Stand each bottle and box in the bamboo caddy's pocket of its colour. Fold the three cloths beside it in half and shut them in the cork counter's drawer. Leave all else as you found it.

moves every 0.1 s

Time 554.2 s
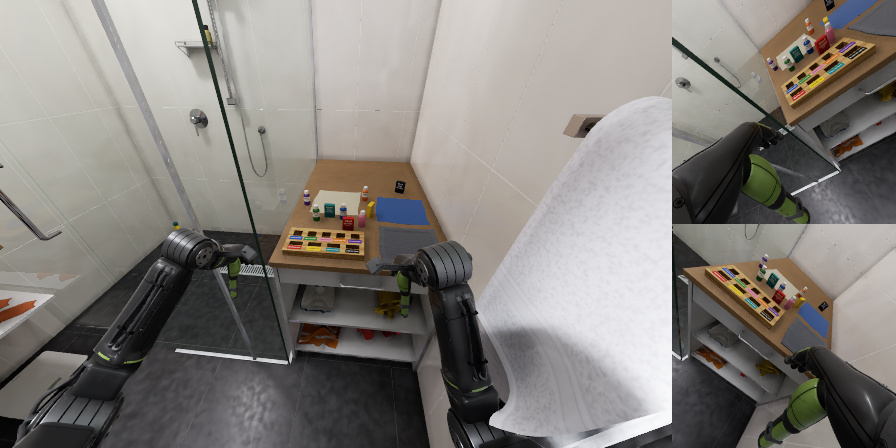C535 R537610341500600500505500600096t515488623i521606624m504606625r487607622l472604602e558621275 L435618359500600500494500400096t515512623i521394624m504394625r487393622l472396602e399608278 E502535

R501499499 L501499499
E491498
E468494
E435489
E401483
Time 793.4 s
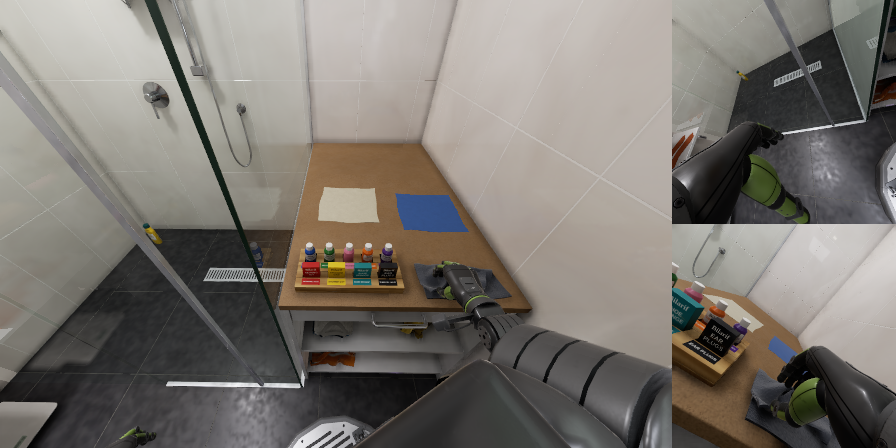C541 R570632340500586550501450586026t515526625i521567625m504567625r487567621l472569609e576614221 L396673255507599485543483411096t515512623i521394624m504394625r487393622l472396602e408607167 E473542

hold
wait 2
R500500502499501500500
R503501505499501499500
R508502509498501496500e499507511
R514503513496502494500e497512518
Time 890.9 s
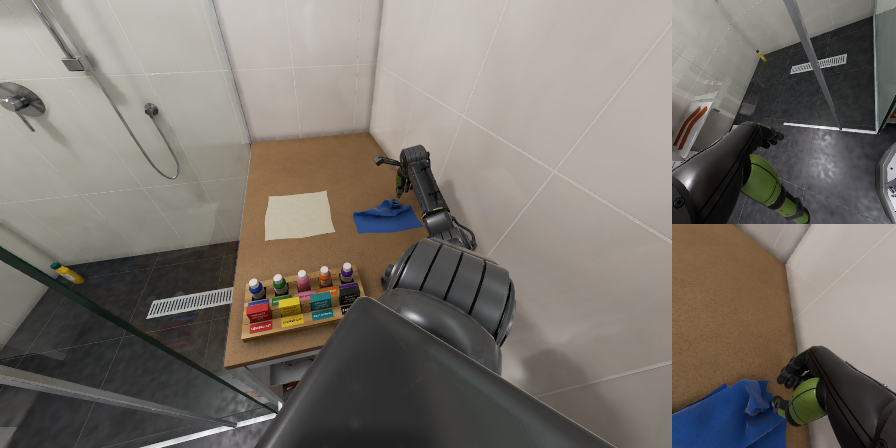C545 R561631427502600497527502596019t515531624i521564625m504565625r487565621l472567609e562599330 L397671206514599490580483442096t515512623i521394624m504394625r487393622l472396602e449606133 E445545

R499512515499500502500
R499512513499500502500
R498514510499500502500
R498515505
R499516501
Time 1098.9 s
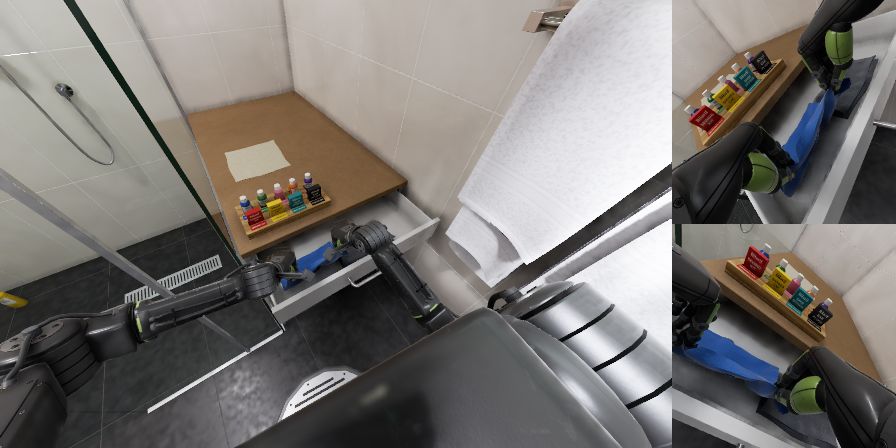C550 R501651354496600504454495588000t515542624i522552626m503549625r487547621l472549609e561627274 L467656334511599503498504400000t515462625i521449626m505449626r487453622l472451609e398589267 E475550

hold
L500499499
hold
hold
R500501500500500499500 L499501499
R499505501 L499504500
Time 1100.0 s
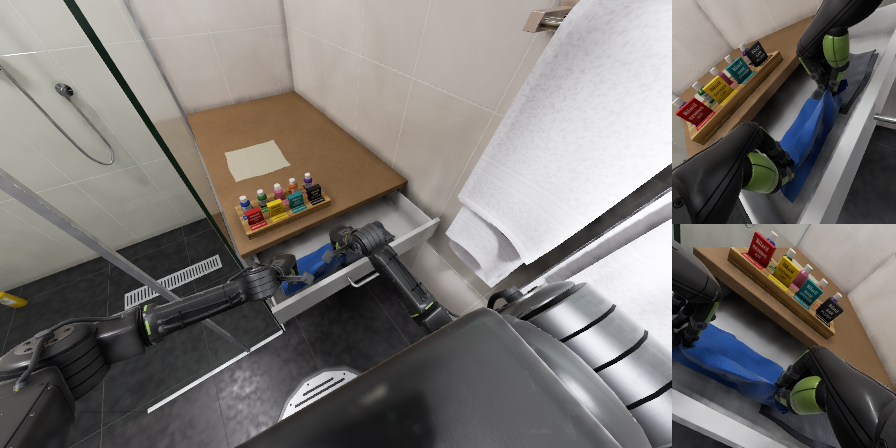C550 R500658356497600502452496588000t515542624i522552626m503549625r487547621l472549609e560627275 L467663334513599501498502400000t515462625i521449626m505449626r487453622l472451609e400591266 E475550

R495511506501500500500 L497509503
R494510506502500501500 L496508504
R494510507502500501500 L496507505501499500500
R494510508502500501500 L495507505
R494510508502500501500 L495507505501499500500
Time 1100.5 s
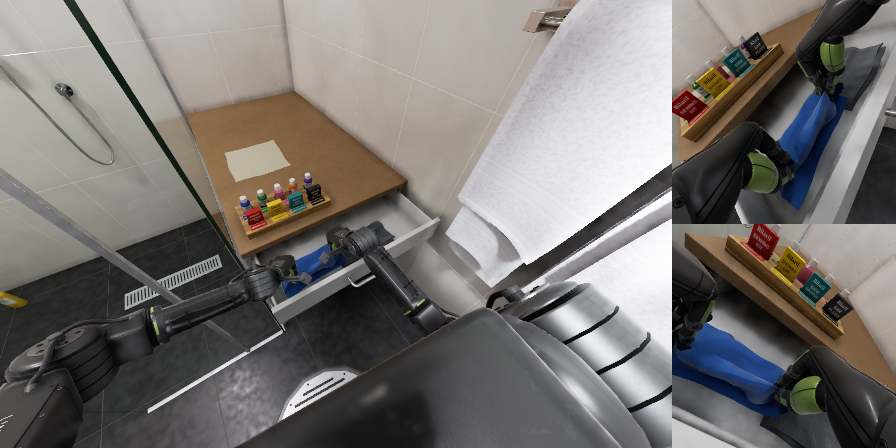C550 R497665360496600505452494587000t515542624i522552626m503549625r487547621l472549609e557627277 L465668337513599503499503400000t515462625i521449626m505449626r487453622l472451609e401594266 E475550

R494509508502500501500 L495507505e503500502
R493508509502500501500 L495507506501499500500e504500503
R493508509502500501500 L495506507502499500500
R493508509502500501500 L495506506
R493507509503500501500 L494505506502499500500
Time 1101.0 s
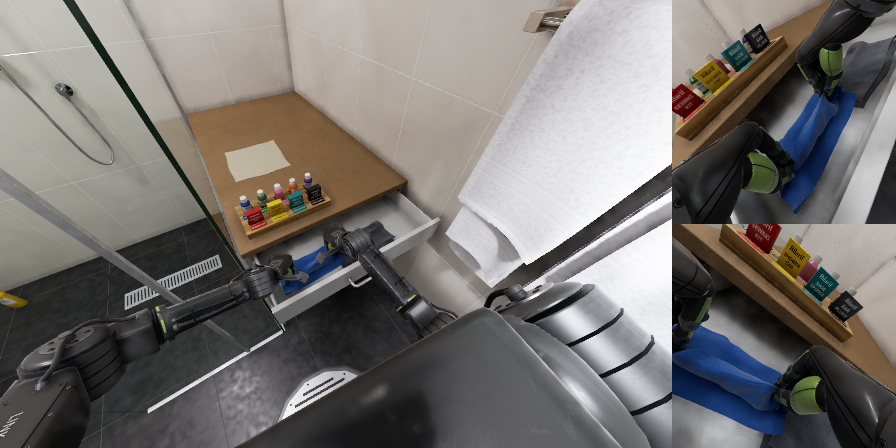C550 R494670366494600508452490587000t515542624i522552626m503549625r487547621l472549609e553627279 L462672341514599504500505400000t515462625i521449626m505449626r487453622l472451609e403595266 E475550

R492507509503500502500 L494505507502499500500
R493507507e499497510 L495504506
R496504505e504496511 L496502504501499500500
R499501503501500500500e503497507 L498501502
L500500500501500500500
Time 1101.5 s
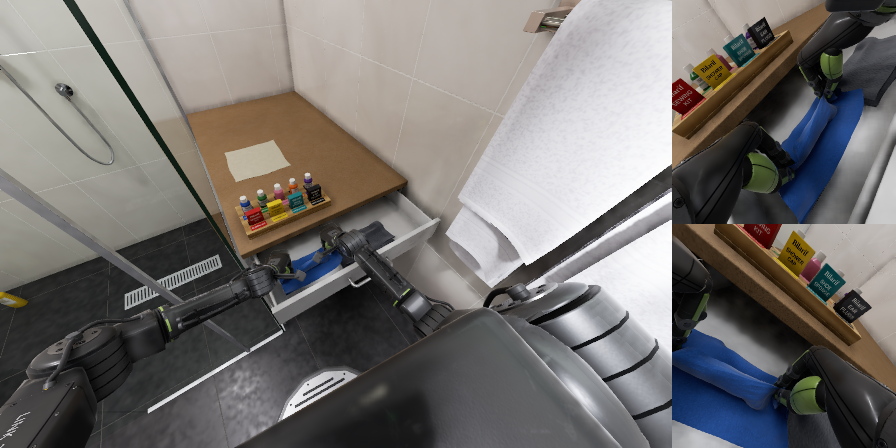C550 R491674370493599511452487587000t515542624i522552626m503549625r487547621l472549609e553626283 L460675344514599507502506400000t515462625i521449626m505449626r487453622l472451609e405596266 E475550

hold
R499499499
hold
hold
hold
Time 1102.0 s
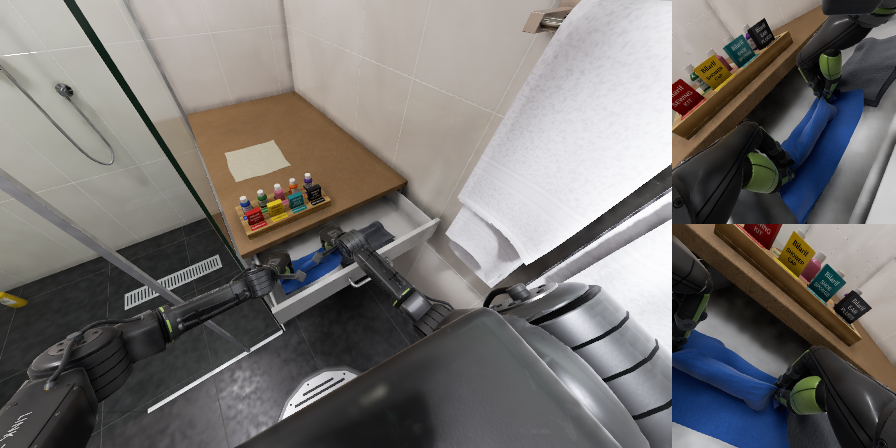C550 R491674370493599511452487587000t515542624i522552626m503549625r487547621l472549609e553626283 L460675344514599507502507400000t515462625i521449626m505449626r487453622l472451609e405596266 E475550

R502495498 L500496498
R503491496499500500500 L501493497
R505488494 L502490496499501500500
R506486492499500499500 L503488495
R506485492498500499500 L503487495
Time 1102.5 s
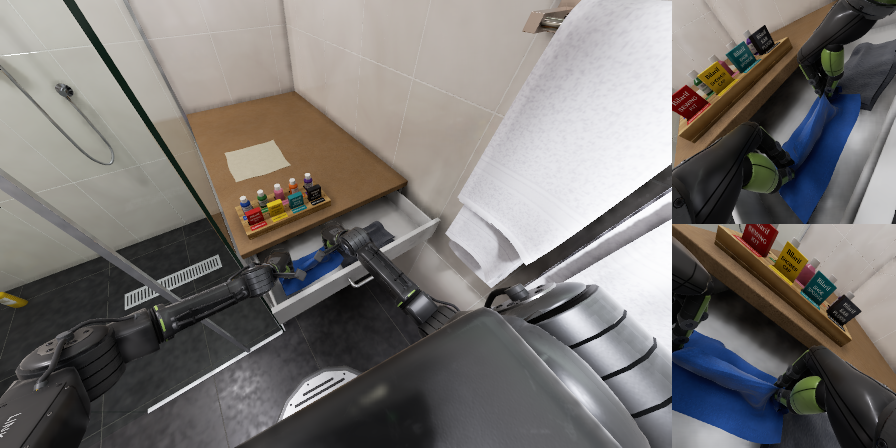C550 R493669367493599509452489587000t515542624i522552626m503549625r487547621l472549609e555626282 L461671343514599506501506400000t515462625i521449626m505449626r487453622l472451609e403595266 E475550

R506485493 L503487495499501500500
R506485492498500499500 L503488495
R506485491 L503488494
R506487490498500499500 L504489493499500500500
R507488489498500499500 L505490492e496493503
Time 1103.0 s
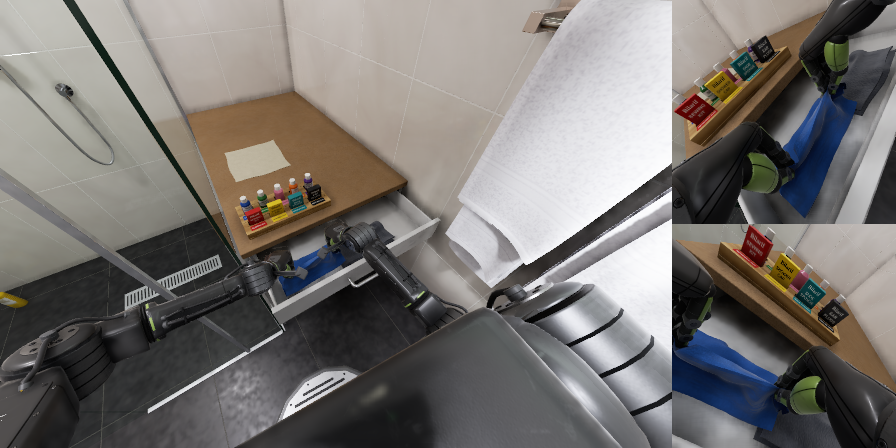C550 R496662363495600506452492587000t515542624i522552626m503549625r487547621l472549609e559626281 L463665340514599504500504400000t515462625i521449626m505449626r487453622l472451609e400592266 E475550

R507488489498500499500 L506490491499500500500e497494503
R507488489 L506490491498500500500
R507489489499500499500 L506490492
R508490488498500499500 L506492491499500499500
R508492488498500499500 L506494490499500499500
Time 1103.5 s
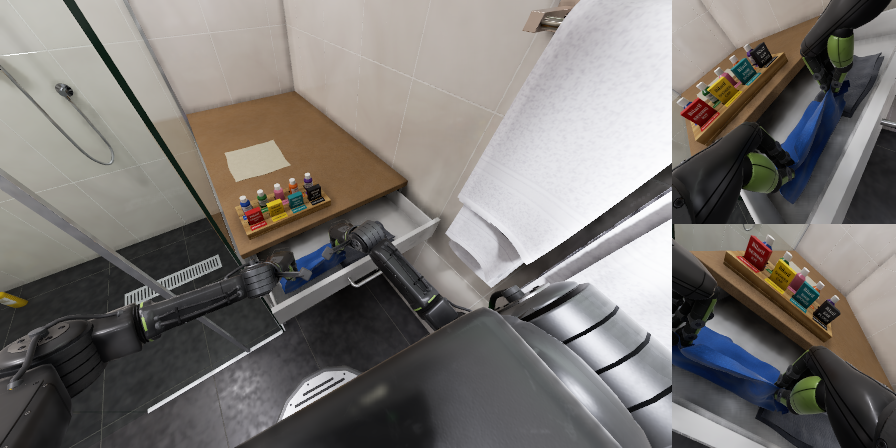C550 R500656357496600503452495588000t515542624i522552626m503549625r487547621l472549609e563625278 L466660335514599502500502400000t515462625i521449626m505449626r487453622l472451609e399590267 E475550

R508495487498500499500 L506496490498500500500
R509498486498500499500 L506498490
R509500487498500499500 L507500490
R507501489498500499500 L506501491499500500500
R504500492499500499500 L504501494
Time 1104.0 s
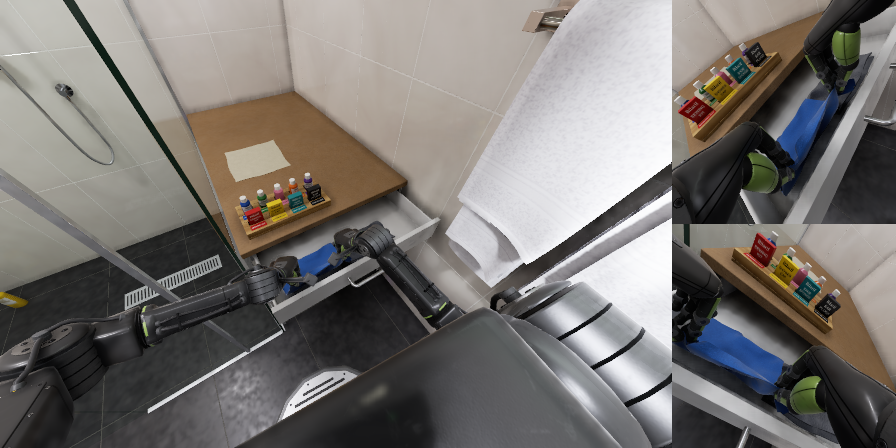C550 R505656350498600500452499588000t515542624i522552626m503549625r487547621l472549609e567625275 L469660331514599500500500400000t515462625i521449626m505449626r487453622l472451609e399591266 E475550

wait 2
L500499499
hold
R501499499
R501502499 L500502498
R500505499 L499505499
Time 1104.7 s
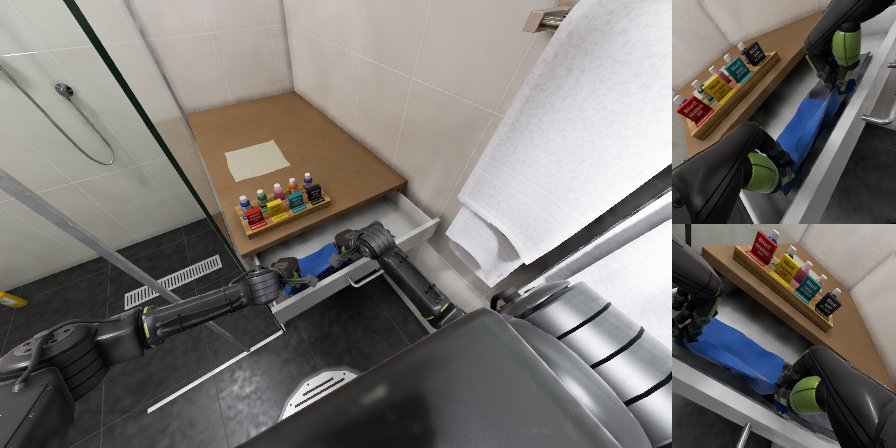C550 R505657350498600499452500588000t515542624i522552626m503549625r487547621l472549609e568625274 L470661330514599500500500400000t515462625i521449626m505449626r487453622l472451609e399592266 E475550

R497505501 L498505501501500500500
R495504504 L497504503
R493502508 L495502505501501500500
R492501510501499500500 L494500506502500500500
R492500510 L494499507e499496502
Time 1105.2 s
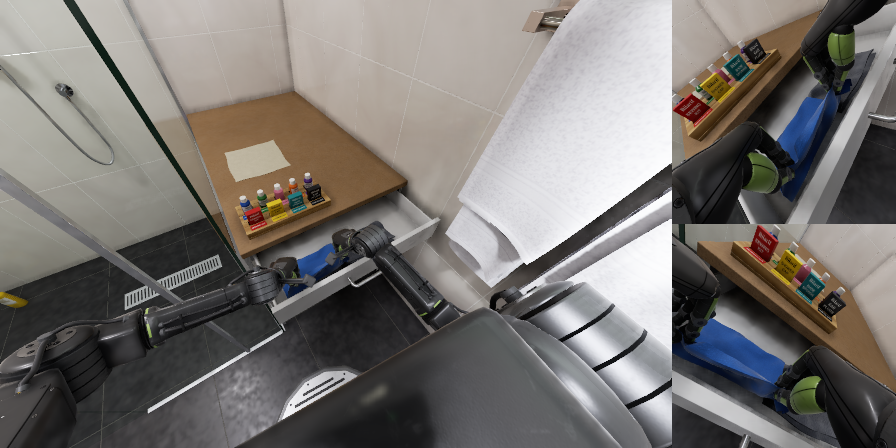C550 R502659354498600500452499588000t515542624i522552626m503549625r487547621l472549609e565625276 L468663333514599501499501400000t515462625i521449626m505449626r487453622l472451609e400592266 E475550

R492500509502500501500 L495500506501500500500
R492502509 L495501506
R493503510502500501500 L494503506501500500500
R493503510502500501500 L494503507502500500500
R493503509502500501500 L495503506
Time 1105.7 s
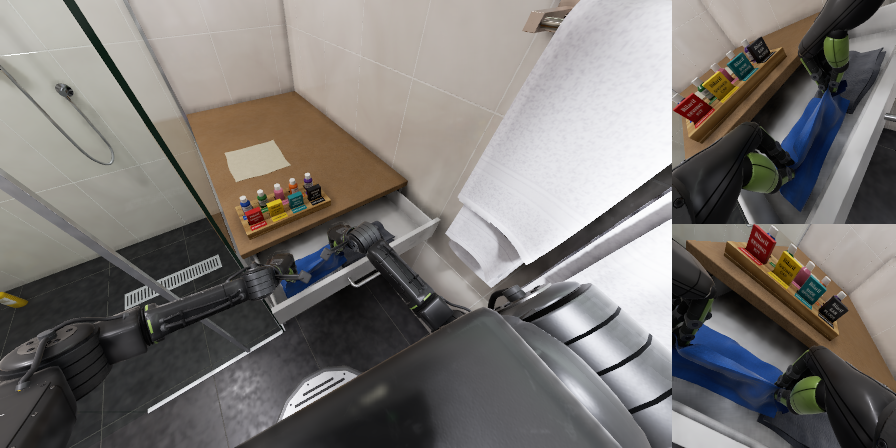C550 R499661360497600503452496587000t515542624i522552626m503549625r487547621l472549609e561625280 L465665337514599503499503400000t515462625i521449626m505449626r487453622l472451609e400592266 E475550

R493505508502500501500 L495504506501500500500
R494507507502500501500 L495505506
R494508507 L495505505501500500500
R494508507502500501500 L495505505
R494508507 L495506505501500500500
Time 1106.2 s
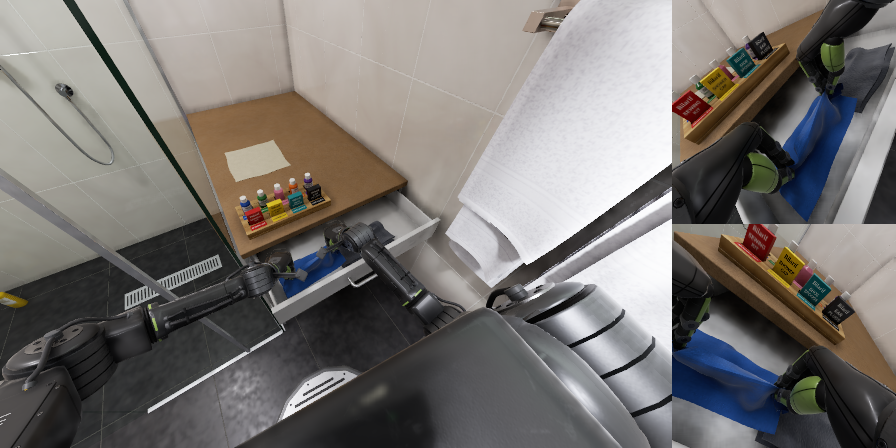C550 R495665365495600506452493587000t515542624i522552626m503549625r487547621l472549609e558625282 L462668341514599504499504400000t515462625i521449626m505449626r487453622l472451609e401593267 E475550

R495508507502500501500 L496506505
R495509506502500501500 L496507504502499500500
R496510505502500502500 L497507504
R496510505503500502500 L497508503501499500500
R496510505 L497507503
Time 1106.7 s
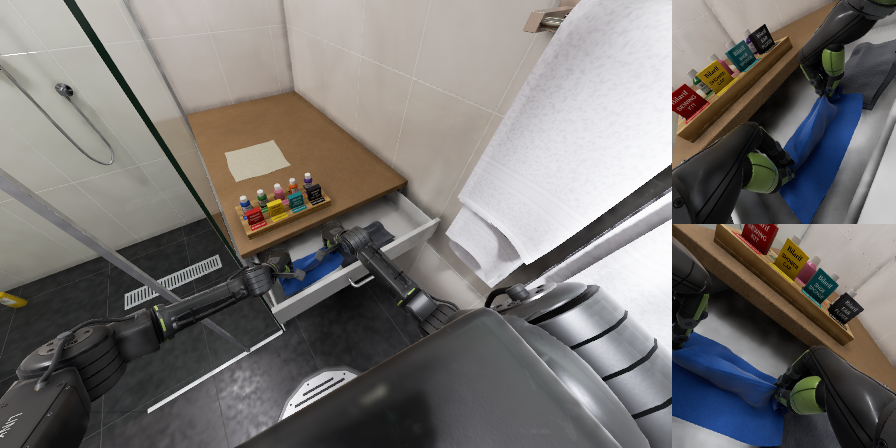C550 R492671369493599509452488587000t515542624i522552626m503549625r487547621l472549609e555626283 L461673344514599506500506400000t515462625i521449626m505449626r487453622l472451609e403595266 E475550

R497507503502500501500 L497506502501499500500
R498504502 L498503501
R499502500 L499501499
hold
hold
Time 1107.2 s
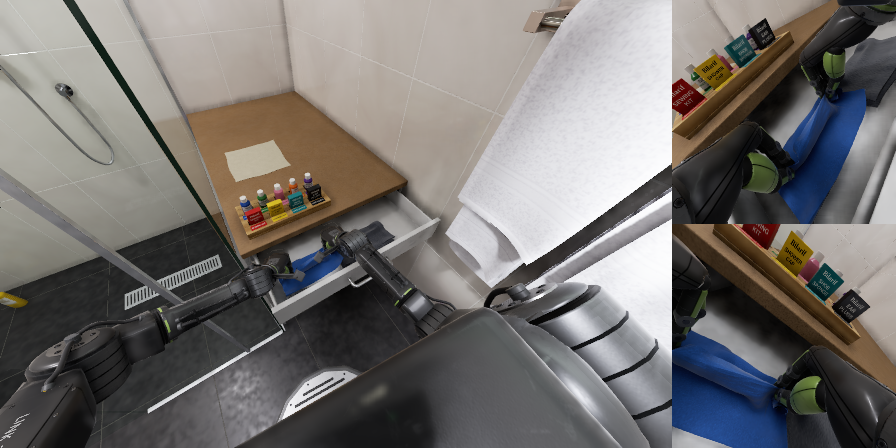C550 R491674370492599511452486587000t515542624i522552626m503549625r487547621l472549609e554626283 L460675345514599507501507400000t515462625i521449626m505449626r487453622l472451609e404596266 E475550

L500499499
Rm502492495 Lt504465482i498521490
R499499500t503523489i498486494m502497497r500504501l499505501 L500499500t503475488i499513494m500504496r500495500l499496501
R499499501t501503497i499502498m501508499r500511501l499512501 L500499501t501494497i500497499m499493499r500490500l499488501
Rt500488500i499512500m500514501r500515501l500518500 L499499502t500509499i500487499m499486500r500480502l499481501
R499499500t500484500i499511499m500513500r501510499 L499498502t499512500m500487500r500486500l501487499
R499499501t500483501i499513499m500512500r500508499l501507499 L500498501t500513501i499488500l501493499
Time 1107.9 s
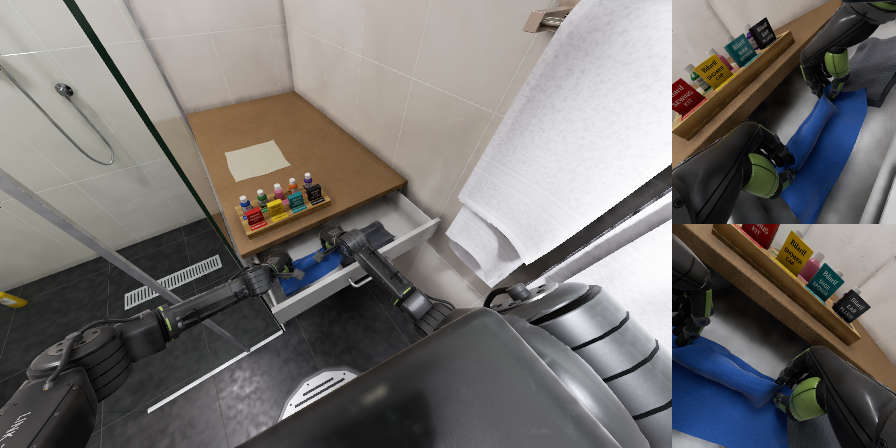C550 R491674371492599511452486587013t515534624i521561626m504562625r487561622l472565610e553626284 L459675346514599507501507400014t515467624i521439625m504437625r487436623l471434610e405596266 E475550

Rt500493501i500506500m500504500r500505500l501503500 L500499501t500506500i499495500m500497500r500498499l501497499
R499499500t500499500i500502500 L499499501t500501500
R499499500r500502500l500501500 L499499501
Rm500499500r500501500 L499499500
Rt500501500i500499500
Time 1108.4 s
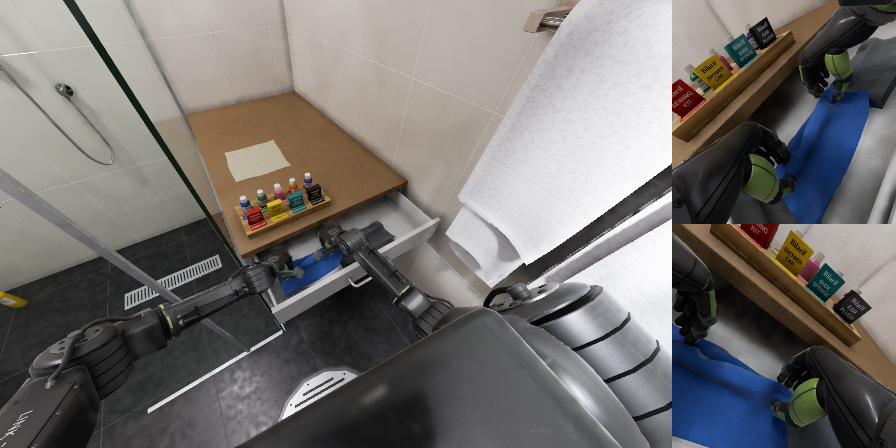C550 R491674371492599511452486587024t515528624i521566625m504566625r487566622l473568609e553625284 L459675346514599507501507400023t515472624i520434625m504434625r487434622l472431609e405596267 E475550

hold
hold
R500493499 L500494499e498494503
R500488499 L500488499
R501483498 L500482499
R501480497 L501480497
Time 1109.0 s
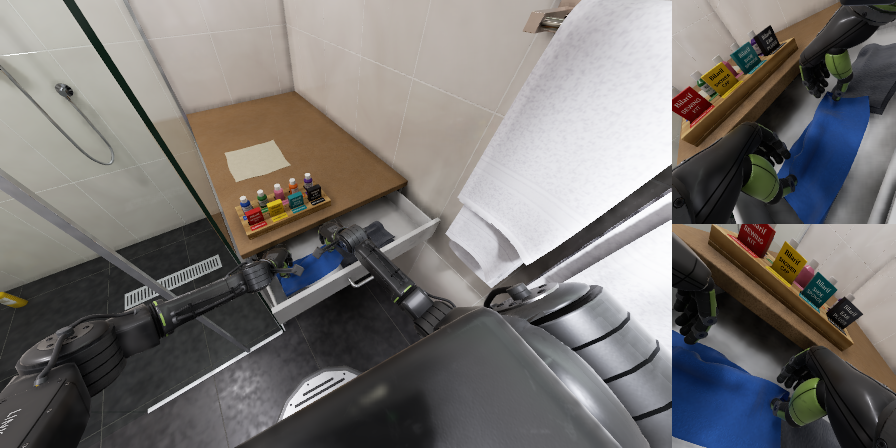C550 R491670371492599511452486587023t515528624i521566625m504566625r487566622l473568609e554625284 L459671346514599507501507400023t515472624i520434625m504434625r487434622l472431609e403593268 E475550

R502478497 L501478497
R503478497501500500500 L501478496501500500500
R505479496 L502478495502499500500
R506479496501500501500 L501479494e492492499
R505479495 L501478494502499500500e492490500
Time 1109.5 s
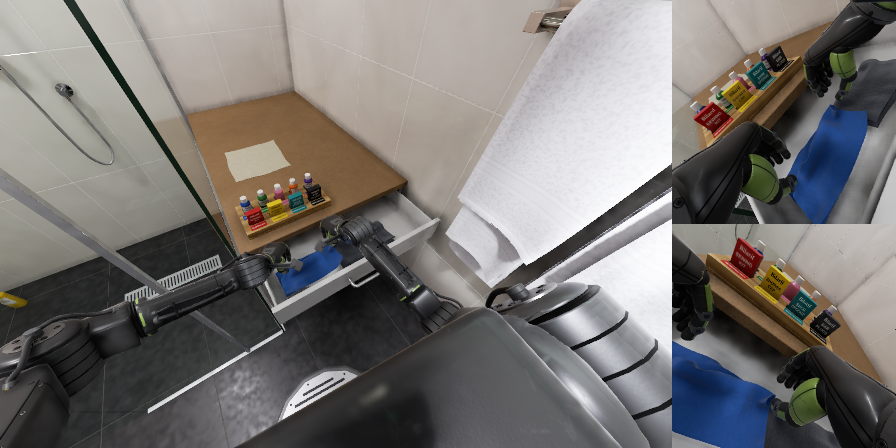C550 R493657370491599513452485587023t515528624i521566625m504566625r487566622l473568609e557625284 L460658344514599510503510400023t515472624i520434625m504434625r487434622l472431609e398589267 E475550

R505479495 L501478494502498500500
R505479495501500500500 L501479494
R506479495 L502479494501499500500
R506480495501501500500 L501479494502499500500
R505481496 L501479495502499500500
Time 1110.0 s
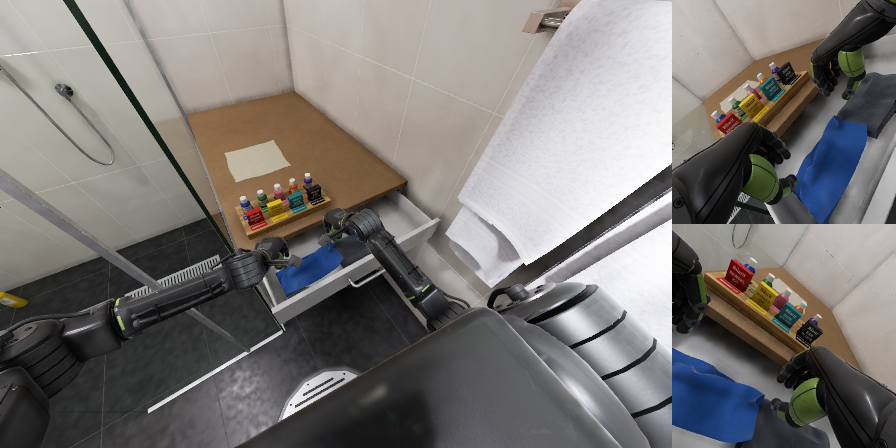C550 R496647367491599514453483587023t515528624i521566625m504566625r487566622l473568609e560624284 L460647342513598514505513401023t515472624i520434625m504434625r487434622l472431609e394586266 E475550

R504484496501500501500 L501483496501499500500
R502488497 L501489497501499500500
R501494498 L500494497
L500498498
L500499499
hold
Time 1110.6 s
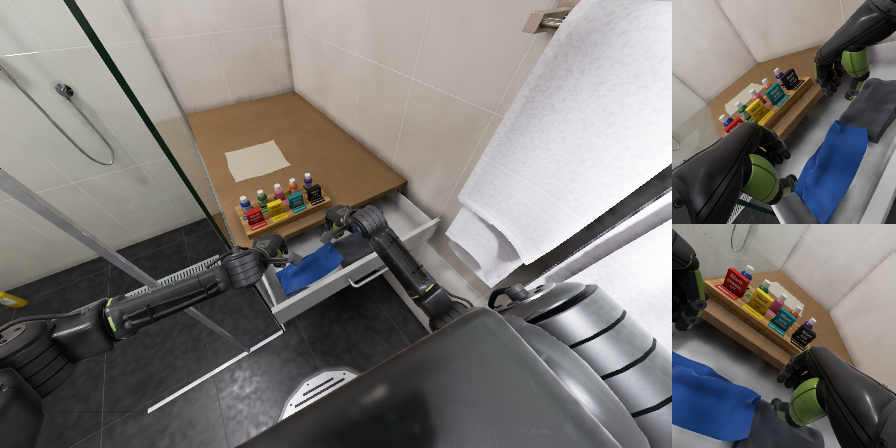C550 R497643366490598515453482586023t515528624i521566625m504566625r487566622l473568609e561624284 L460643341513598515506514401023t515472624i520434625m504434625r487434622l472431609e393584265 E475550

R501498500 L500500499t500505500i501495500m500495500r500495500l500495500
R503496501 L500504501498497501500
R505493504 L500509503496493501500e510502509
R507490507 L500513506495489501500e515505512
R508489508 L500516508494487502500e520508513
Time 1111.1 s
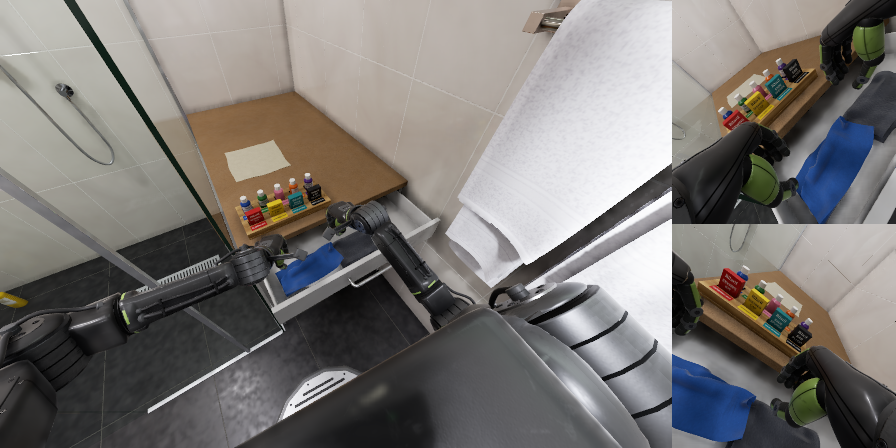C550 R499640369490598515453482586023t515528624i521566625m504566625r487566622l473568609e562623286 L460647343511599511516509402033t515477624i521429625m504429625r487429622l472427609e397585268 E475550

R509488508 L500519507494486502500e523510513
R509488508 L500519507494486502500
R508490507 L499521506494487501500
R506492506 L499521506494488500500
R505494505 L498522505495488500500
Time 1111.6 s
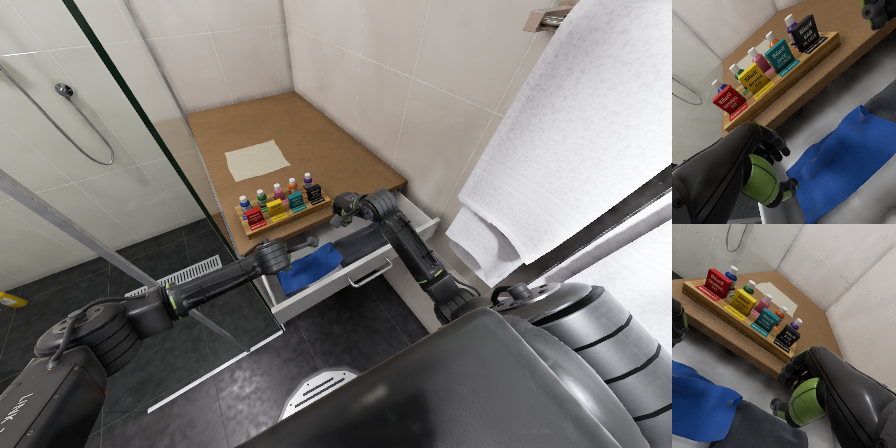C550 R503635373490598515453482586023t515528624i521566625m504566625r487566622l473568609e564621290 L460658346507600501540498408033t515477624i521429625m504429625r487429622l472427609e409591274 E475550

R504495504 L498523504496489501500
R503496503 L498518503497492501500
R501497501 L499512502498494500500
L499505500
L499501499
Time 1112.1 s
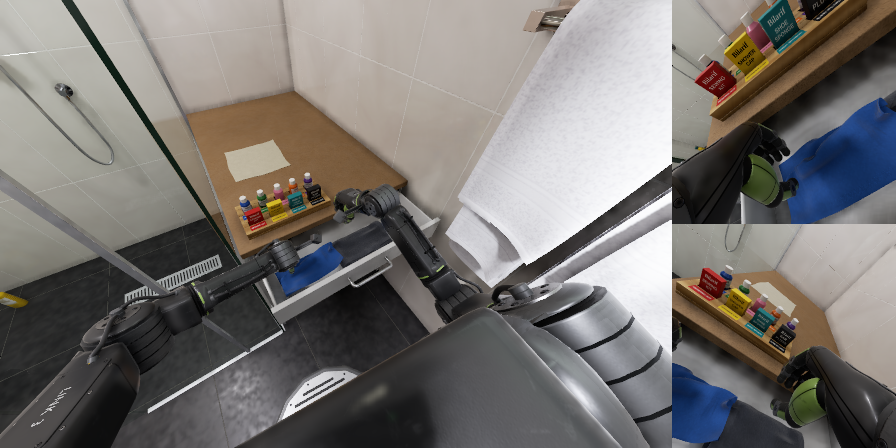C550 R505634375490598515453482586023t515528624i521566625m504566625r487566622l473568609e565620292 L459667348506600496553493415033t515477624i521429625m504429625r487429622l472427609e417595275 E475550

R499498499500499500500
hold
R500499499
hold
hold
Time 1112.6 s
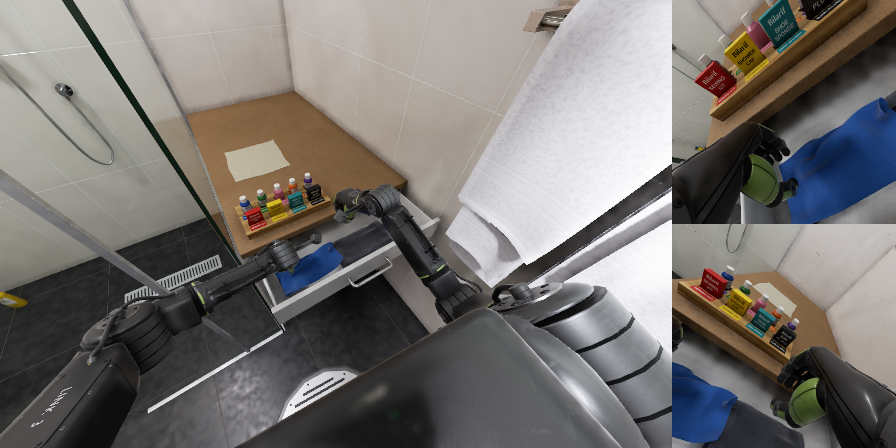C550 R505634375490598514452482586023t515528624i521566625m504566625r487566622l473568609e565620292 L459667348506600496552493415033t515477624i521429625m504429625r487429622l472427609e417595275 E475550

L500501499
L500503499
L500505499
L499505499e503499502
L499504499
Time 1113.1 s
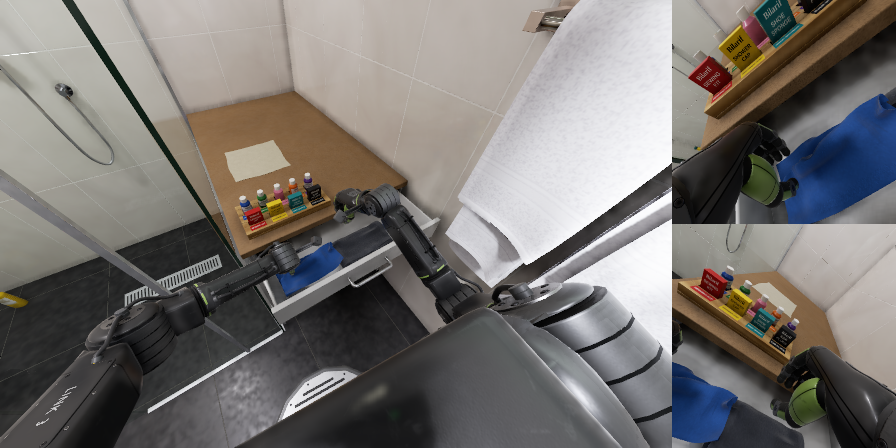C550 R505634375490598515452482586023t515528624i521566625m504566625r487566622l473568609e565620292 L459670348506600496552493415033t515477624i521429625m504429625r487429622l472427609e419596275 E475550

L499504499
L500505498
L500504499
L500504499
L500505499
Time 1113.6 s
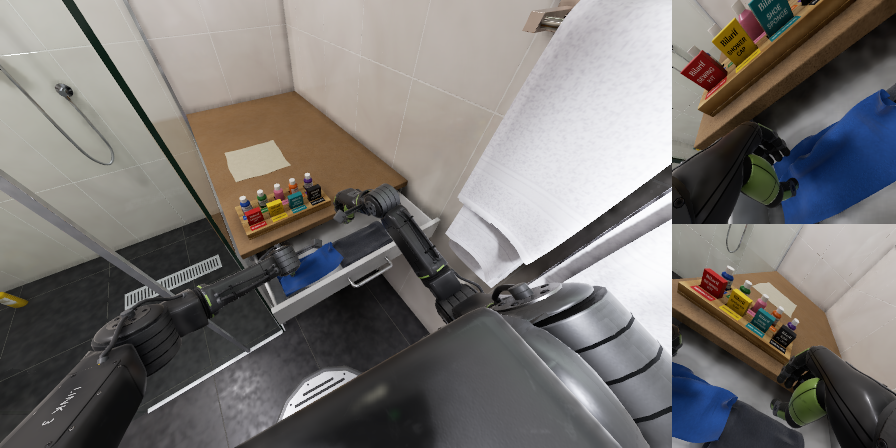C550 R505634375490598514452482586023t515528624i521566625m504566625r487566622l473568609e565620292 L459673348506600496552493415033t515477624i521429625m504429625r487429622l472427609e420596275 E475550

L500505499
L499504499
L500504498
L500505498
L499505499
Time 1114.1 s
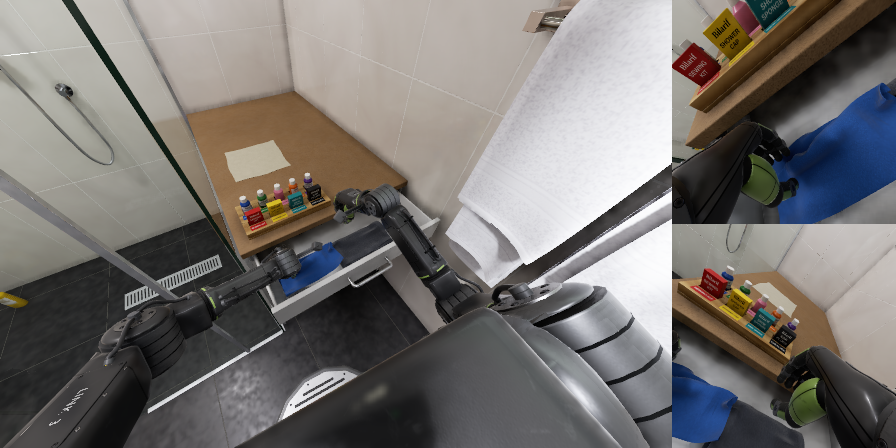C550 R505634375490598514452482586023t515528624i521566625m504566625r487566622l473568609e565620292 L460676348506600496552493415033t515477624i521429625m504429625r487429622l472427609e421598274 E475550

L499504499
L500504499
L499504499
L499502499
hold
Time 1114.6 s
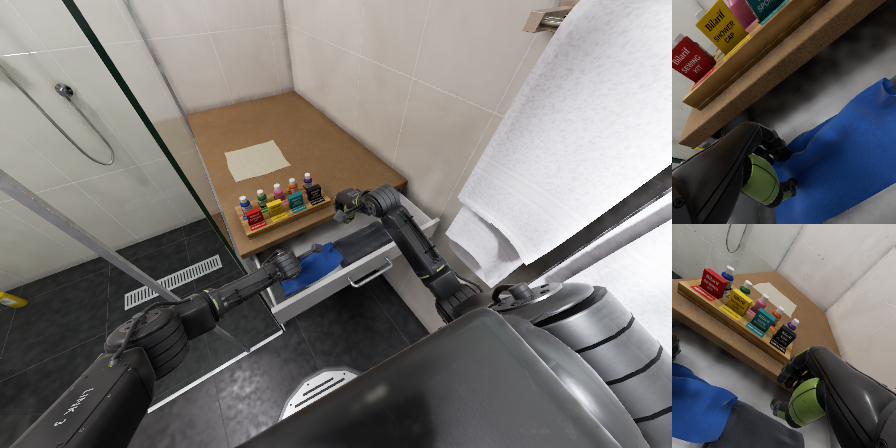C550 R505634375490598514452482586023t515528624i521566625m504566625r487566622l473568609e565620292 L459679348506600496552493415033t515477624i521429625m504429625r487429622l472427609e423599274 E475550

hold
Lt500496500i500503500m500505500r500506500l500505500
hold
Li500503500m500505500r500506500l500505500
Lt500497500i500503500m500505500r500506500l500505500
Lt500497500i500503500m500505500r500506500l500505500
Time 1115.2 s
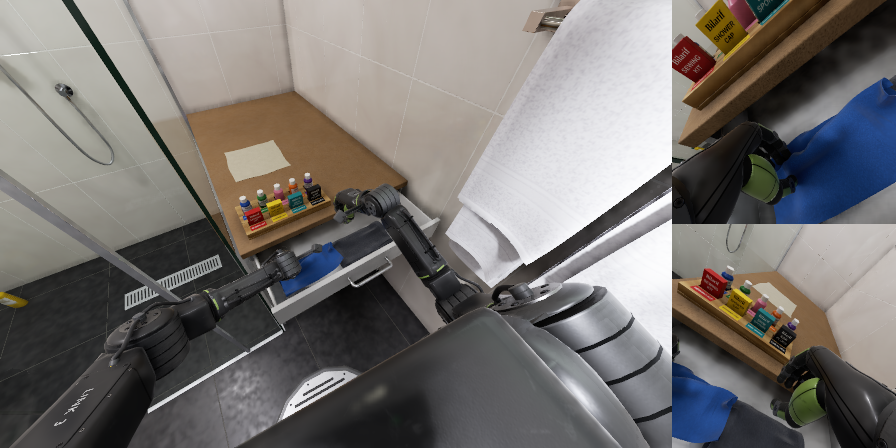C550 R505634375490598514452482586023t515528624i521566625m504566625r487566622l473568609e565620292 L459679348506600496552493415023t515472624i521433625m504436625r487438622l472434609e423599274 E475550

L500499499t500497500i500503500m500505500r500506499l500505500
Lt500497500i500503500m500505500r500506499l500506500
Lt500497500i500503500m500505500r500506500l500505500
Lt500497500i500503500m500505500l501506500
Lt500496500i500503500m500505500r500505500l501506500
